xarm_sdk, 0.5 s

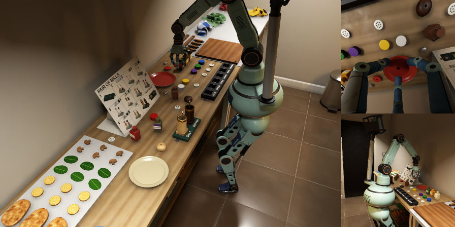R 408 -106 165, 0 -1 -100, 91 41 0, 43, tips 0 -28 147, 26 15 146, -27 15 146. Base. Camera 377 1540 1088, 4 -78 -63, -100 -4 -1
arm.set_servo_cartesian([408.0, -106.1, 165.5, 180.0, 0.4, 114.0])
arm.set_gripper_position(260)
arm.move_thumb(0.0, -28.4, 146.5)
arm.move_index(25.7, 15.0, 146.2)
arm.move_middle(-27.0, 15.3, 146.2)
base.move(0.0, 0.0, 0.0)

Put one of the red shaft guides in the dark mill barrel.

arm.set_servo_cartesian([391.3, 19.7, 179.2, 179.7, -0.1, 118.3])
arm.set_gripper_position(172)
arm.move_thumb(0.0, -18.6, 143.1)
arm.move_index(13.1, 7.2, 141.0)
arm.move_middle(-13.8, 8.0, 141.7)
base.move(0.1, 0.1, 0.0)
